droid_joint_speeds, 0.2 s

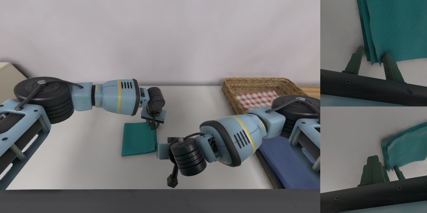R joints 103 25 -106 133 38 -81 113, 366 -25 61, 41 22 -88, -9 98 20, 0. L joints 111 11 -108 83 83 -74 61, 508 38 15, 3 8 -100, 23 97 9, 41. Torso joints 404. Base. Head 0 50. Camera 192 0 545, 64 0 -77, 0 -100 0

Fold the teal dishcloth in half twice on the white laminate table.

[0.00, 0.00, 0.00, 0.00, 0.00, 0.00, 0.00, 0.96, -0.01, -0.01, 0.00, -0.02, -0.01, 0.01, -0.01, 0.63, 0.000, 0.000, 0.000, 0.00, 0.00, 0.00]
